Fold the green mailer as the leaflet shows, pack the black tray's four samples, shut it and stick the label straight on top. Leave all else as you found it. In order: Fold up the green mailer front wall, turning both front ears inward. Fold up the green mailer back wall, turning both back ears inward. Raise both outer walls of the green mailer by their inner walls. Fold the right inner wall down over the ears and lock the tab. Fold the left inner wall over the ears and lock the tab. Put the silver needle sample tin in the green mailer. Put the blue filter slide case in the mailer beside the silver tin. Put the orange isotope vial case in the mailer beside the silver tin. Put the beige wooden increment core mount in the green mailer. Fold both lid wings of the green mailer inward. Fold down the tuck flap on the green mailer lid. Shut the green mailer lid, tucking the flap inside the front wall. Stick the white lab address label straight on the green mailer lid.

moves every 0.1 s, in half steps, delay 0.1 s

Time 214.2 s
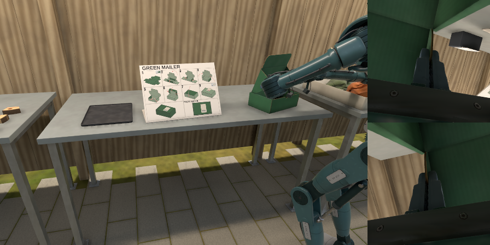C525 R658586592458538582410496456002e756565556 L611585565445538574421504439002e591559468

R504520489529500516500 L507524491528500519500e515526485
R504522489529498516500 L505524491528500519500
R504522489526498515500 L506522493525500517500
R501512493517500508500 L505514496516500511500
hold
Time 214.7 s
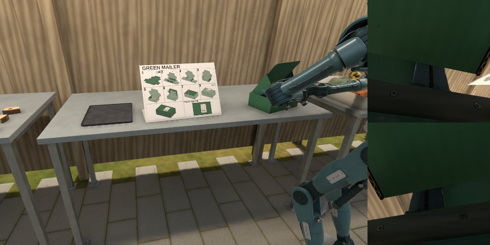C525 R659591590454511588411493455002e758571550 L612590562441511580420506440002e595566465

hold
R498500501
hold
L501502502
L497502499496508506500
L497502497493514509518
L497502497496510506500
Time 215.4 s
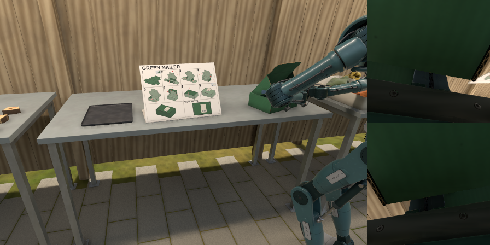C525 R659591590454511588411493455002e758571550 L612590562444511582418504443002e593564463

hold
R500500500500500500500
L500500496
L520496465499500503500
L539490433497502503506e492504471
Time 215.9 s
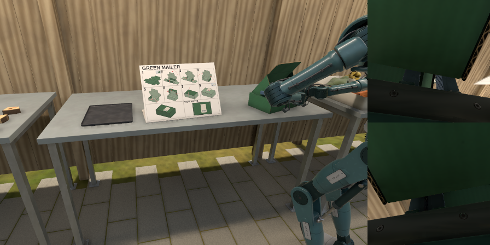C525 R659591590454511588411493454002e758571550 L613590560446510584416501446020e592565461

L530482428492508506500e478490464
L508478442481514511516e463470459
L478472464467520519500e445440458
L456464478458528523511e433410455
L451456487454532524500
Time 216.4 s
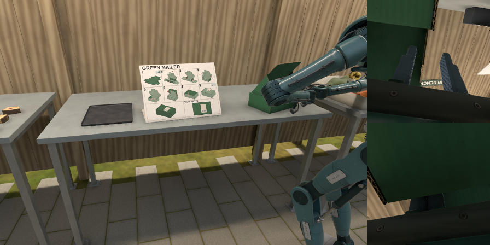C525 R659591590454511588411493454002e758571550 L615584546456522587410482459041e580552450

L458448494452530525507
L472434510454530524500
L484424524458528523506
L490418528458528523500e483404531
L495416528455528522506
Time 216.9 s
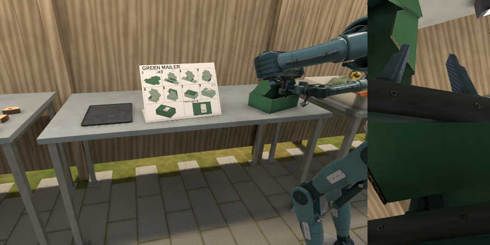C525 R659591590454511588411493454002e758571550 L606566548472550582412452500058e571525449

L495414528455528522500
L495414528456528524506
L499424529458528523500
L511432535459528520500
L535460541468522516500
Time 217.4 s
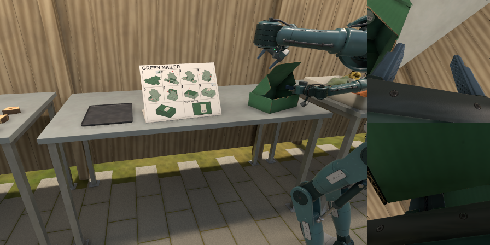C525 R659591590454511588411493454002e758571550 L606543556478575563430443543070e574503463

L556488550477514512500e544464592
L569502557482512510500e551474593
L574508560482512510500e560482594
L576510559482510510500e570486592
L576508561484510509500
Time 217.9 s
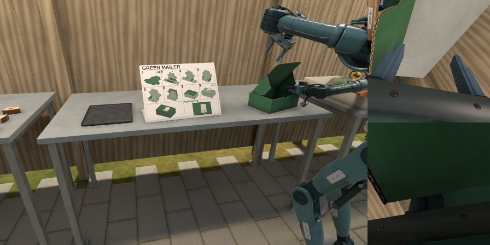C525 R659591590454511588411493454002e758571550 L623541570477585548444448564070e589496489

L576508561484512509500
L570508555486512508500
L543506534492506506500
L515502509
hold
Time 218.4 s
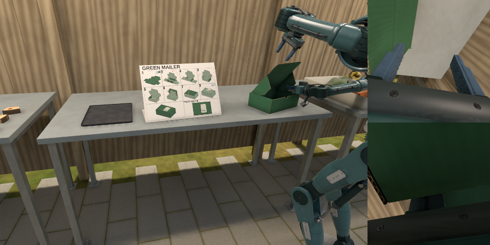C525 R659591590454511588411494454002e758571550 L640543583474588539453453575070e606496503

L497500499
hold
hold
L498500501
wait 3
L505512487
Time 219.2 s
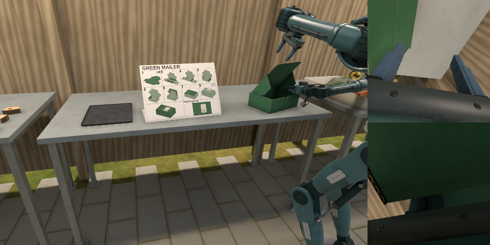C525 R659591590454511588411493454002e758571550 L639543583475588540453453575070e606496503

L512524473
L517530469497500499500
L518528471494500496500e495504498
L517530473493500494500
L516534476491500495500
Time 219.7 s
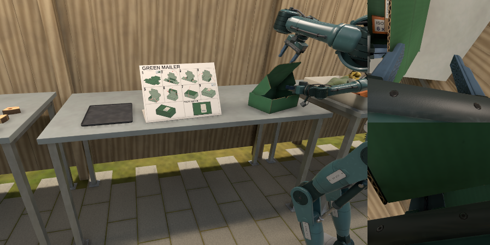C525 R659591590454511588411493454002e758571550 L643549576476589538452455576070e603498502

R499500503 L515540478489500494500
L512546482489500494500
L508548488491500493500
L504550494489502494500
L500548500489502494500
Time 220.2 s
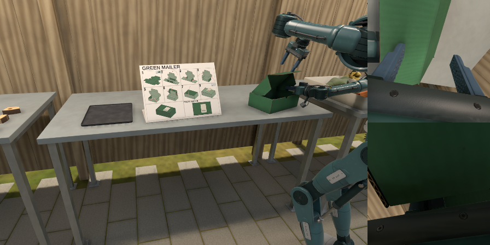C525 R659591590453509588412493454002e758571550 L645560572481593531450464578069e603504503

L497548503489500494500
L495546509489500494500
L491546515491500493500
L485542522491500495500
L481536528494502496500
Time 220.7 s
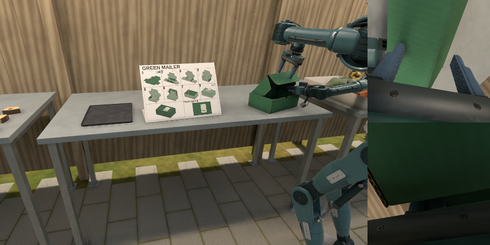C525 R659591590453511588412493454002e758571550 L644571575487597521448475581070e605512505

L479528531495502498500
L480522530495500498500e518506512
L490512511497498499500e509500505
L506500489497498499496
L516486476497500497500
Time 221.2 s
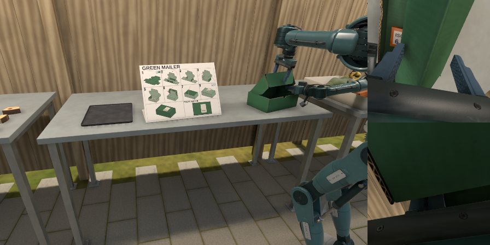C525 R659591591455511589411495455002e758571550 L641575579490598515447482583070e607513506

L517482475495500498490
R500502496501498502500 L515478478494500496500
L515476480491500493497
L510484487
R501502502
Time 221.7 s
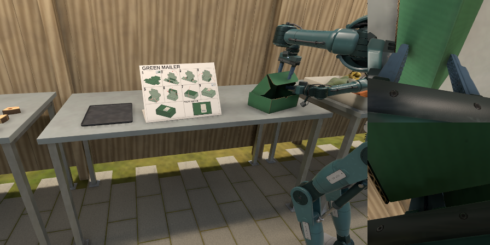C525 R659591590453511588412494454002e758571550 L645570573494599509447489584059e606511506

hold
hold
R501500502502494495500
R502500504505486491518
R501500502506490493500
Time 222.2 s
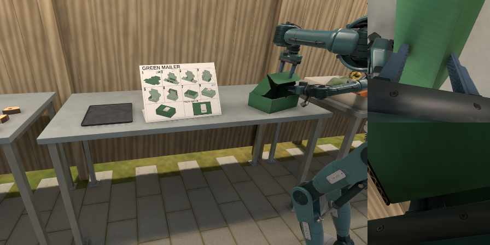C525 R659591590451511586413496451002e761569551 L645570573494599509447489584059e606511506

hold
R497500499
R503498497
R516496478501496497500
R531496456500494496500e536488497
